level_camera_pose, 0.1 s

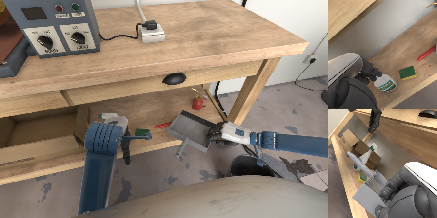R 271 783 458, -48 84 26, -79 -54 30, 0, tips 22 62 173, 29 81 177, 5 80 176, -18 78 172, -39 83 155. L -166 608 346, 0 100 0, 24 0 -97, 136, tips 21 15 175, 30 -148 177, 6 -149 178, -18 -150 173, -40 -147 146. Head -14 48. Camera 920, 0 75 67, 100 0 0
R568696365452584526421446530000t500500500i500500500m500500500r500500500l500500500 L458652337500600500524500403136t500500500i500500500m500500500r500500500l500500500 E500500

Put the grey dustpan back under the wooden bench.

R559695376454583530423446534000t496517493i500476489m501491495r500497499l500501500 E499500
